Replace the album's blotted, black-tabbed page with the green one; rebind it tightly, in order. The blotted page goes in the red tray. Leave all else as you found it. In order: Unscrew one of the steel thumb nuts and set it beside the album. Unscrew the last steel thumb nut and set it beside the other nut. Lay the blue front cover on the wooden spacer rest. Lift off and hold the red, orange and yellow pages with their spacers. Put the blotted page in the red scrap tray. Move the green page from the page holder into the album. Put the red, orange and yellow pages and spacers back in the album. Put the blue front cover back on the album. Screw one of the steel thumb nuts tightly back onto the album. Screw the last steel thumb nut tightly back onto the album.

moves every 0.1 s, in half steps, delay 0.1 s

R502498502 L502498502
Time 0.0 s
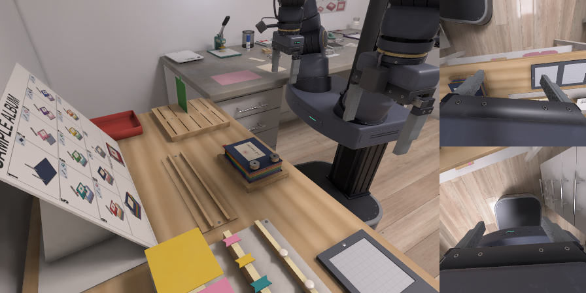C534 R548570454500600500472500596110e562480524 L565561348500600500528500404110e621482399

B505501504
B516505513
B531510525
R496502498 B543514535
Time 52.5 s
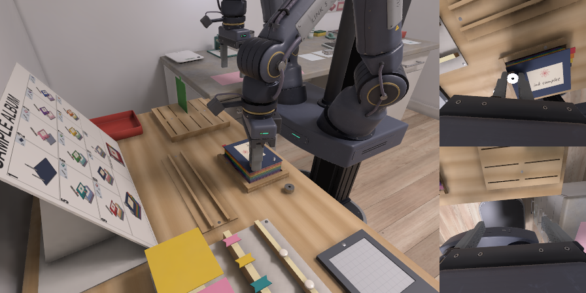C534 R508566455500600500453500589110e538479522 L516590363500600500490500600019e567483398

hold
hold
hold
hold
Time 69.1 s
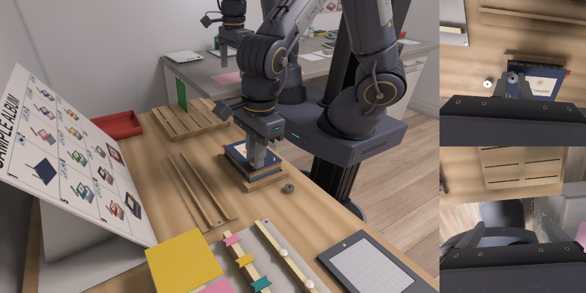C534 R508566455500600500453500589110e538480522 L516589363500600500452500587019e562484407

L502486500500522500500e502498510
L504482496500546500500e514492494
L508486492500574500500
L512492484500594500500
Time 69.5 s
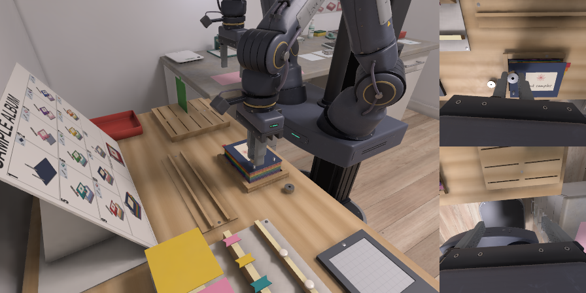C534 R508566455500600500453500589110e538480522 L516586363500600500467500595019e563484408

L516496476500602500500e537490439
L518498470500606502500
L520500466500606502500
L522504466500604500500
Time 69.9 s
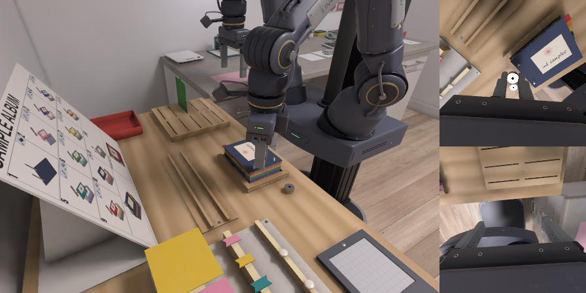C534 R508566455500600500453500589110e538480522 L519585358500600500540500592019e571482397

L520512468500604500500
L518520472500606500500
L512530484500604500500
L508536492500606500500
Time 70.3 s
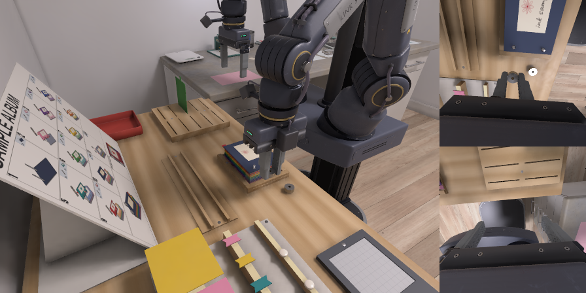C534 R508566455500600500453500589110e538480522 L523588351500600500593500537019e575483387

L504540496500608500500
L502538500500606500500
L502532502500604500500
L502524502500600502500
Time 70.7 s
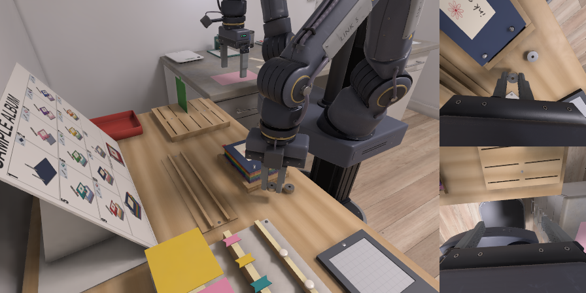C534 R508566455500600500453500589110e538480522 L524597350500600500591500459019e574486380

L500518500500582502500
L502514500500562500500
L502510502500532500500
L502508502500512500513
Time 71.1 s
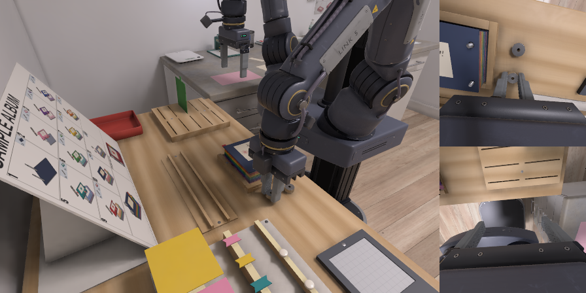C534 R508566455500600500453500589110e538480522 L524601350500600500551500414019e574488375

hold
hold
hold
hold
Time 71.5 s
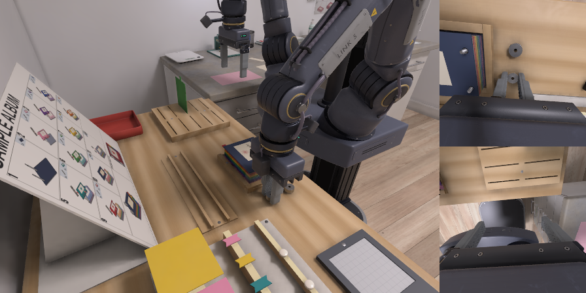C534 R508566455500600500453500589110e538480522 L524602350500600500546500411023e574488374

hold
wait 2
R502500490500510500500 L500488500
R504504474500524500496 L502474500500502500500
R507506450500536500500 L502452500500518500500
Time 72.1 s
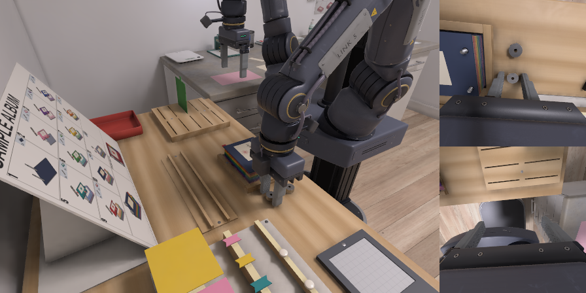C534 R508566454500600500456500590110e537480521 L524602350500600500547500412032e574488374

R511510428500546500500 L508434496500536500540
R511514412500552502500 L522426482500558500540
R513518404498552502500 L540432467500574500540
R513520402498552500500 L557450453500582500540
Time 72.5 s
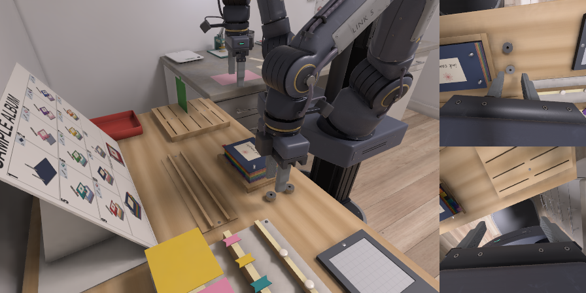C534 R509568440500600501487499599106e529479508 L526589348500600500522500402039e584485375

R513520400498552500500 L567466443500584500540
R513520402498552500500 L569478439500582500532
R513520400498552500500 L573482439500584500500
R513520402498552500500 L567484445498584500500
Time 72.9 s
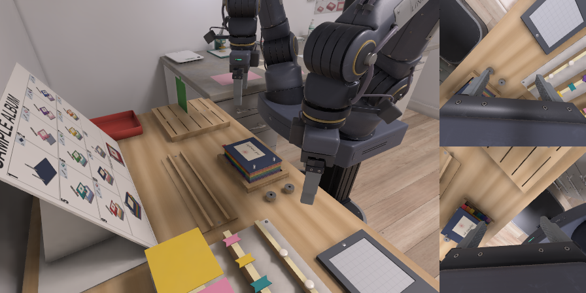C534 R512573418500600501526499597106e524481488 L539581336500600500462500408097e596483375

R513520400498552500500 L559484453498582500500
R511520402498552500500 L542488467500566500500
R511520402498552502500 L526492480500550500500
R511518410498552502500 L512496492498528500500
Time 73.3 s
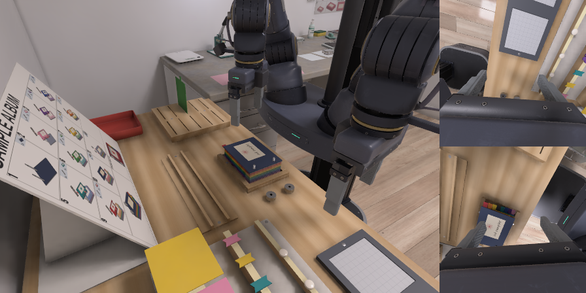C534 R515577396500600501561499579106e525487467 L552578326499600501418500443100e602483374

R509516422498550500500
R507510446498542500500
R504506466498530500500
R502502486498516500500
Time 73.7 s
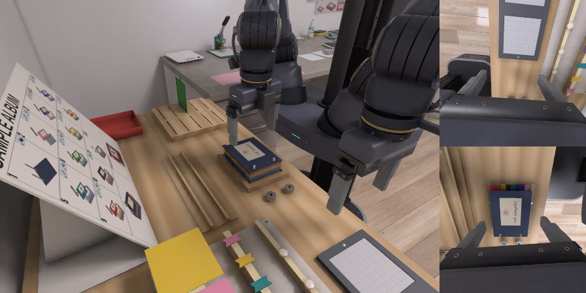C534 R516581379500600501585500553106e529495451 L553578324499600500411499454100e602483375

R500500498
hold
hold
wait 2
R502498504
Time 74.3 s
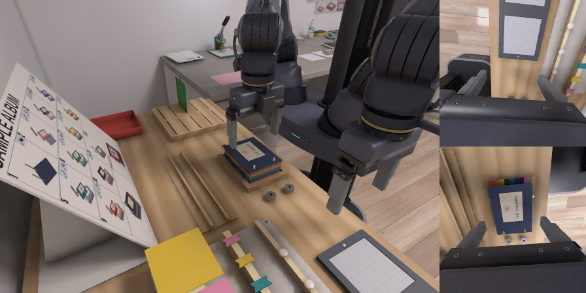C534 R517582377500600500588500547106e530496449 L553578325500600500412500453100e602483375

L500498504
hold
R500498504
L500498502
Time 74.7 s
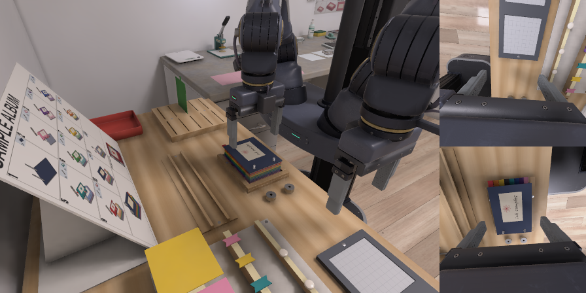C534 R517581377500600500588500547106e530496450 L553578325500600500412500453100e602483375

hold
R500504502
R500514502
R500530504
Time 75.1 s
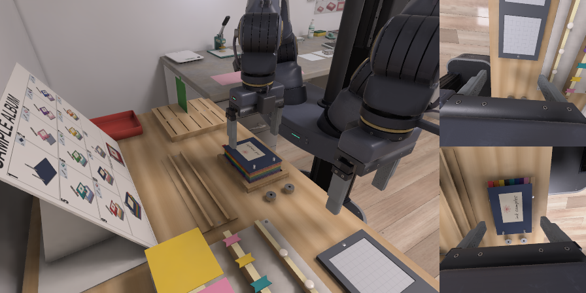C534 R517582377500600500588500547106e530496450 L553578325500600500412500453100e602483375

R500546504
R498548504500498500500
R500534504
R500518502500500500500
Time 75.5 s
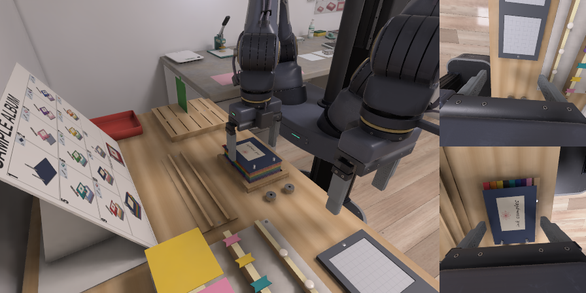C534 R516591377500600500588500547106e529498447 L553578325500600500412500453100e602483375

R500506502
hold
hold
R502498502500500500482
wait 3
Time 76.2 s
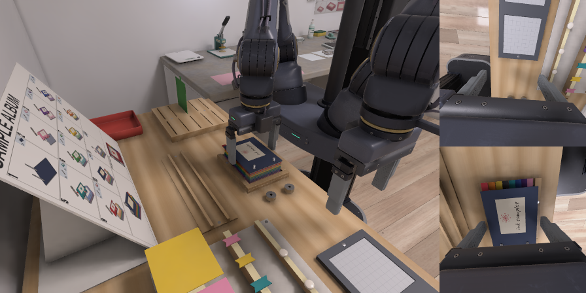C534 R516593377500600501588500547106e529499446 L553578325500600500412500453100e602483375

hold
hold
hold
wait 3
R500486502
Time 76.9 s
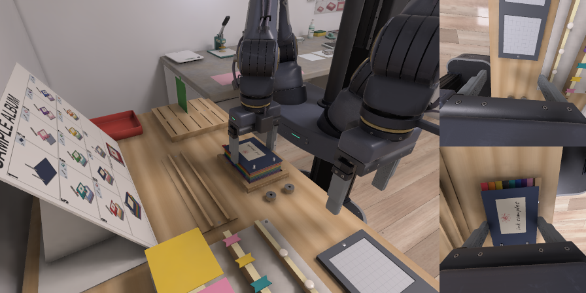C534 R516593377500600501588500547093e529499446 L553578325500600500412500453100e602483375

R498476502
R492472500
R482474500
R462484499
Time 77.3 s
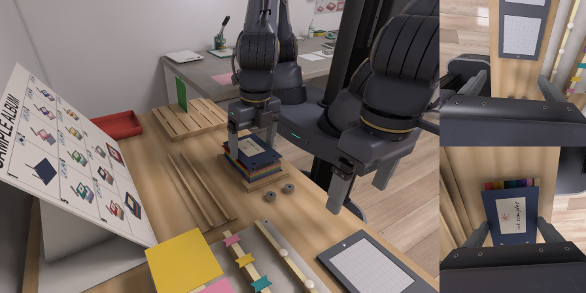C534 R516589377500600500588500547093e529498447 L553578325500600500412500453100e602483375

R442494497 L498498504
R422500495 L494498512
R408500493e452536489 L486500522
R402500493 L473502540
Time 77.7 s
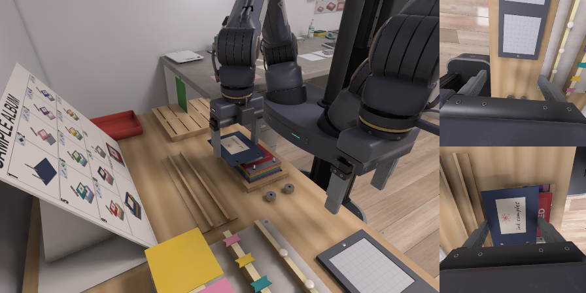C534 R504587376500600501588499547093e524501446 L552578325500600500412500453100e602483375

R400500491 L461502559
R410500493 L451502573
R426504495 L443504581
R448522497 L443506583
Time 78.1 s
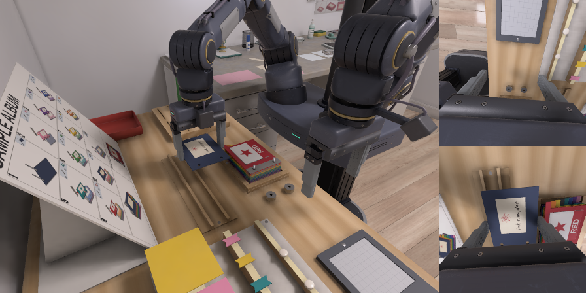C534 R483588374501600501588499547093e514511443 L544578336499600500412499453100e602482376

R468540498 L443506583
R486546500 L443504581502500500500
R496544502 L443506581
R502534502 L451510571
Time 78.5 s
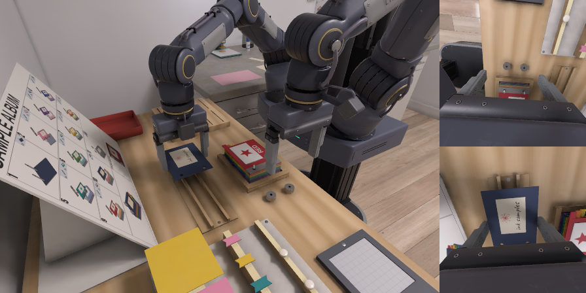C534 R475595373500600501588499547093e510518441 L532580354500600500412500453100e596482376

R502520502500500500513 L461516557500500500500
R502508502 L475534538
L486550522
L496552510
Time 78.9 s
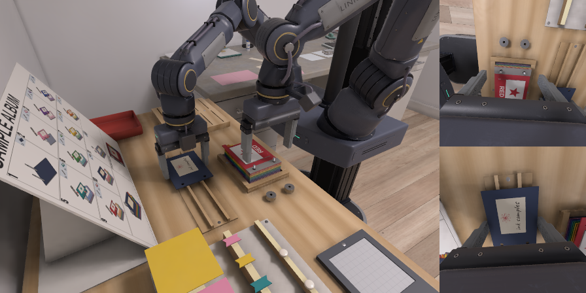C534 R475600373500600501588499547093e509520440 L523585366500600500412500453100e588484376

L500542504
R500498502 L502532502
L502522502
hold
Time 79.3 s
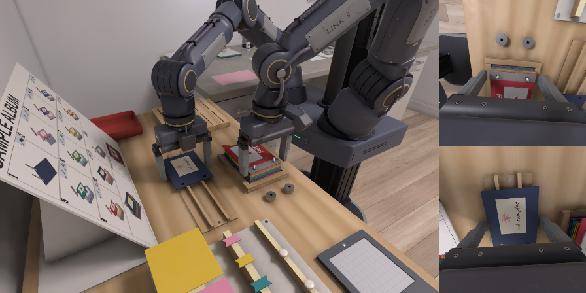C534 R475601373500600501588499547106e509520440 L522594367500600500412500453100e582486374

L500500502
L500498502
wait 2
L500494502
L500490502
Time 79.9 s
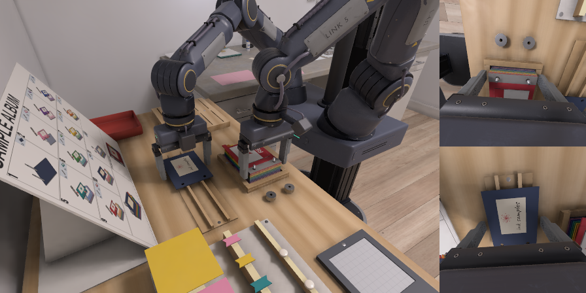C534 R475601373500600501588499547106e509520440 L522596367500600500412500453100e581486373

L500496502
L502504502
L502506502
hold
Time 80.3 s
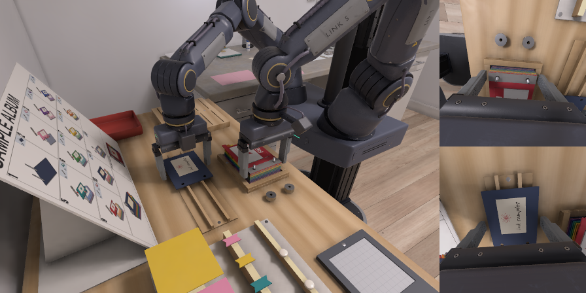C534 R475601373500600501588499547106e509520440 L522596367500600500412500453100e582486373

hold
hold
L500498502500500500484
hold
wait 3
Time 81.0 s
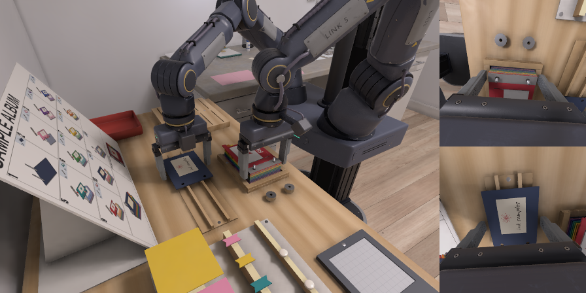C534 R475601373500600501588499547106e509520440 L522596367500600500412500453096e581486373

hold
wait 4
R500488502 L502490502
R500476502 L502478502
R502456504 L500470502
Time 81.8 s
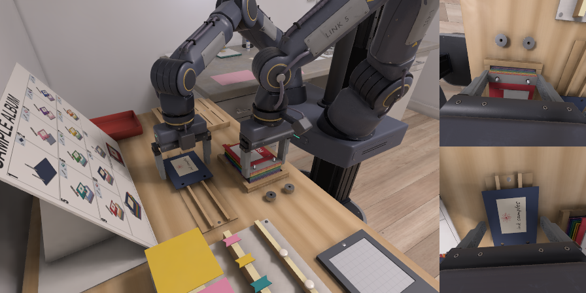C534 R475599373500600501588499547106e509520440 L522595367500600500412500453090e582486373

R502446504 L500466502
R502454502 L500458502
R500468502 L500452502
R500484502 L500458502
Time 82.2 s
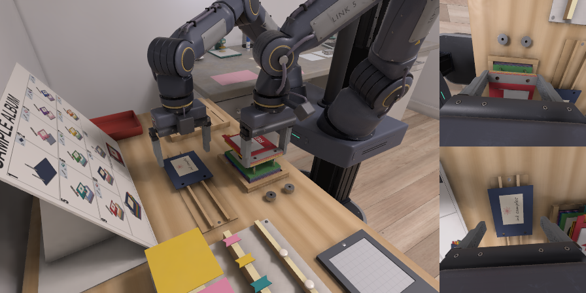C534 R475590373500600501588499547106e511517441 L522587367500600500412500453090e586484375

L500468502
L502482502
hold
hold
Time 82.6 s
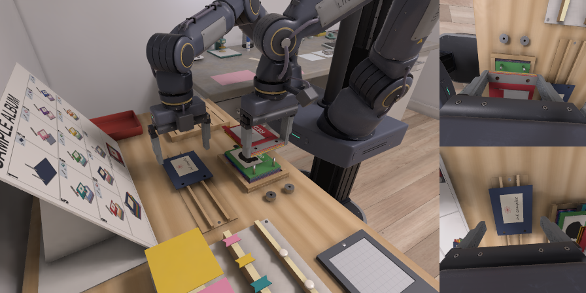C534 R475589373500600501588499547106e511517441 L522581367500600500412500453090e589483376

hold
L506498494
L514496484
L528494466
R504498502500500500496 L539494449
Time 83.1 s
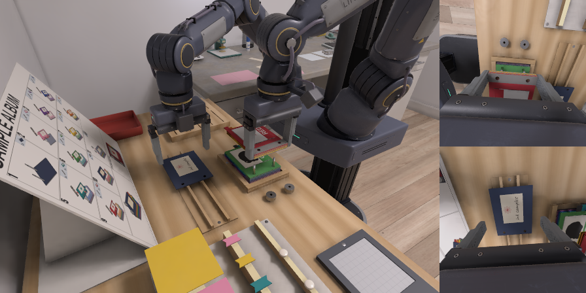C534 R475589373500600501588499547106e511517441 L524581364500600500412500453090e590483376

R512498504 L549492435
R524498504 L555492427
R546498503 L557490425
R568500503 L557490425
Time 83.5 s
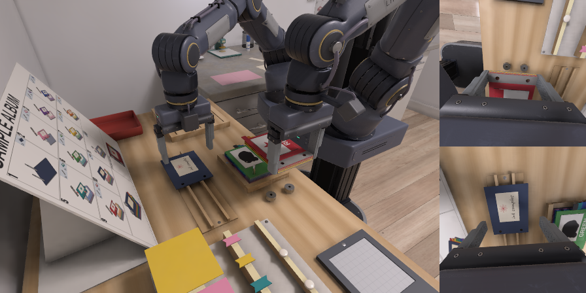C534 R479589373500600501588499547102e512515441 L535580349500600501412500453090e597483376

R586500503 L555490427498500500500
R596500505 L557492427
R600500505e538464511 L551492431
R598500505498500500500e536468510 L545492441
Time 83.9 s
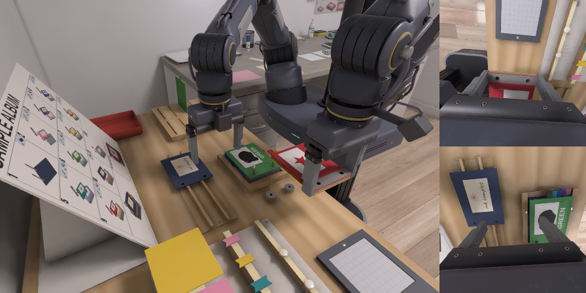C534 R497589373500600501588500547102e520507443 L547578333500600500412500453090e601483375

R586500505e536476506 L529494462
R578498505e534482502 L520496476
R554498503 L510496490
R532498504
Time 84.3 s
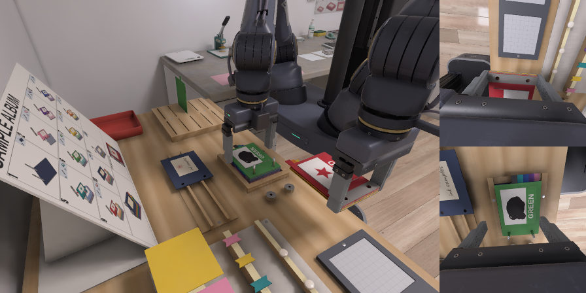C534 R515589374500600500588500547102e528501445 L553578325500600500412500453090e602483374

R516500504
hold
L500498504
R500498502
hold
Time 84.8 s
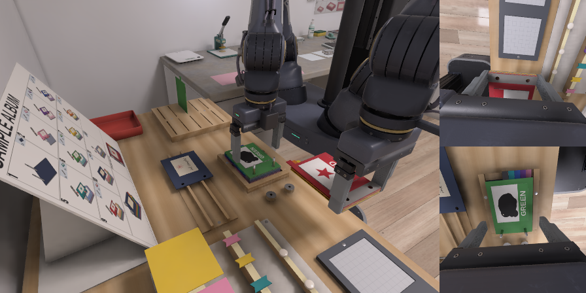C534 R518589374500600500588500547102e530500445 L553578325500600500412500453090e602483374

hold
R500506502
R500514500
R500524502
R500526502
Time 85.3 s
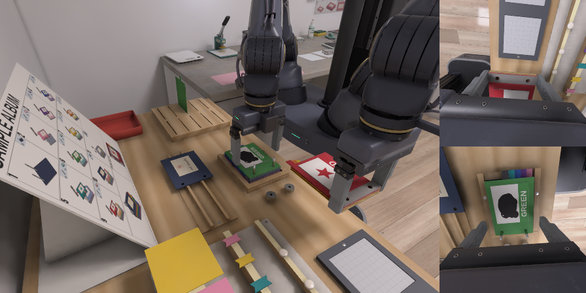C534 R518592374500600500588500547102e530500445 L553578325500600500412500453090e602483374

R500524502
R502516502
R502508502
hold
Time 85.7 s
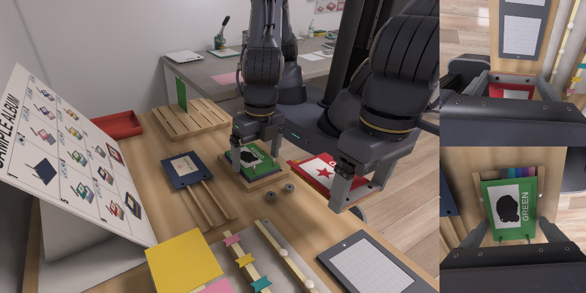C534 R518596374500600500588500547102e529502443 L553578325500600500412500453090e602483374

hold
R500498502500500500484 L500498502
hold
hold
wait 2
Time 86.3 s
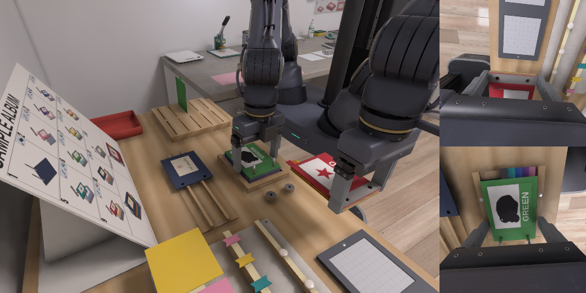C534 R518597374500600500588500547091e529502443 L553578325500600500412500453090e602483374

hold
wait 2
R500488502
R500476502
R502468502
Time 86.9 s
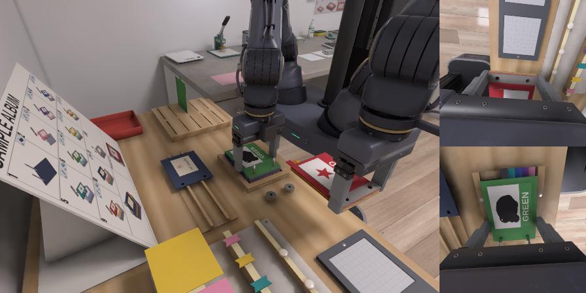C534 R518596374500600500588500547090e529502443 L553578325500600500412500453090e602483374

R502464504
R500458504
R494454504500498500500
R482466512500492500500
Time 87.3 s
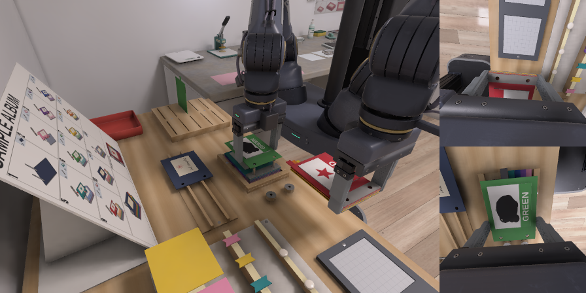C534 R518588374500600500588500547090e530499445 L553578325500600500412500453090e602483374

R466482522500484500500
R446494533500476500500
R431502541500470500500
R423504545500466500500
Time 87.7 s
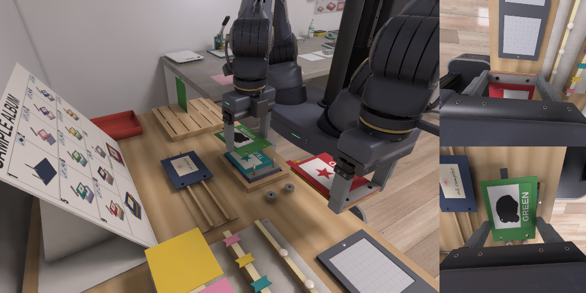C534 R511584378500600500582500557090e526497450 L553578325500600500412500453090e602483374

R419502549500464500500
R419502549500464500500
R419502549500464502500e450506535
R419504549500464502500
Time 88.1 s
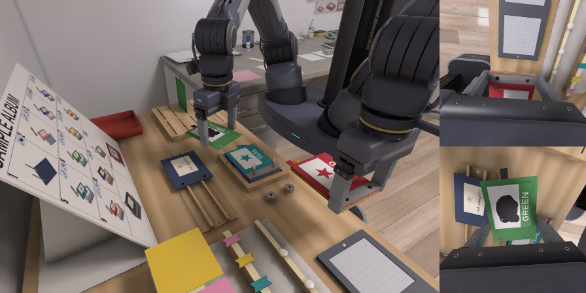C534 R494585387500600500564500576090e516497457 L553578325500600500412500453090e602483374

R419504549500464500500
R421504547500464500500
R419502549500464500500
R419502547500466500500
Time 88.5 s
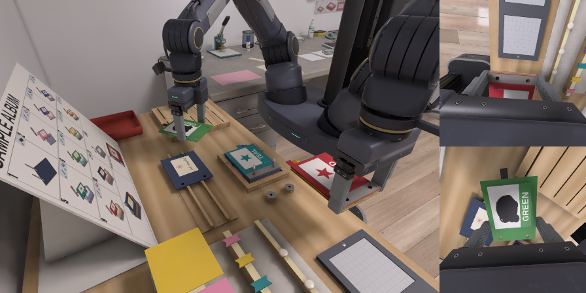C534 R476586397500600500541500591090e507499464 L553578325500600500412500453090e602483374

R419502549500464500500
R421504549500464500500
R419504549500464502500
R419504547500464502500
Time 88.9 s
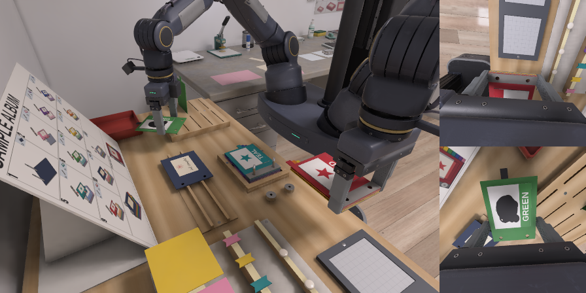C534 R458587408500600500515500599090e498503470 L553578325500600500412500453090e602483374

R421502547500464500500
R419502549500464500500
R419504547500464500500
R417504549500464502500
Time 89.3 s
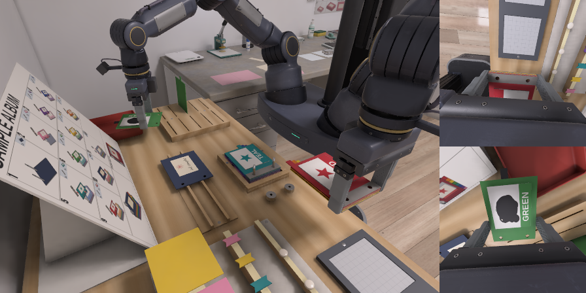C534 R440588417500600500488500599090e491510474 L553578325500600500412500453090e602483374

R421504549500464502500
R429502545500466500500
R435502539500470500500
R450502529500478502500
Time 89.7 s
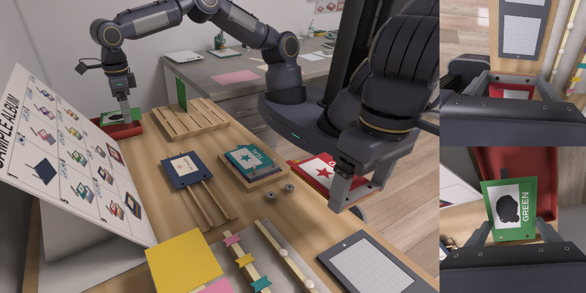C534 R423589427500600500463500593090e484519476 L553578325500600500412500453090e602483374

R470500518500486502500
R488500510
hold
hold
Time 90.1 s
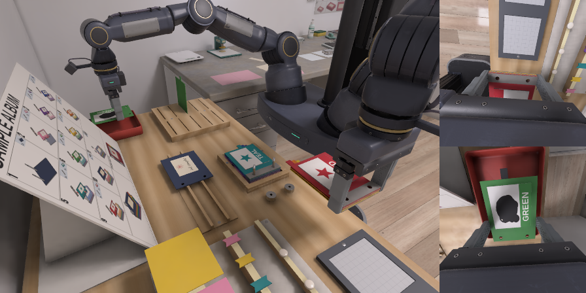C534 R415589432500600500452500588090e481526475 L553578325500600500412500453090e602483374

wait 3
R502498500
hold
hold
R502498502
hold
hold
R506506500
R510518498
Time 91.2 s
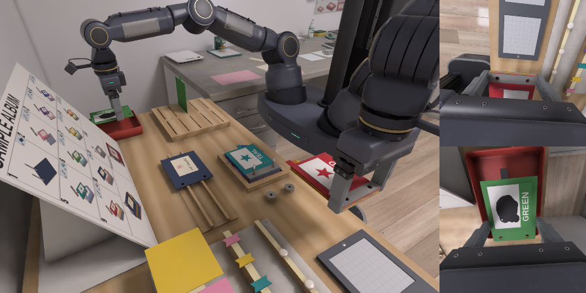C534 R415589431500600500452500588090e481526475 L553578325500600500412500453090e602483374

R508530500
R504538500498502500500
R504538500
R504534502
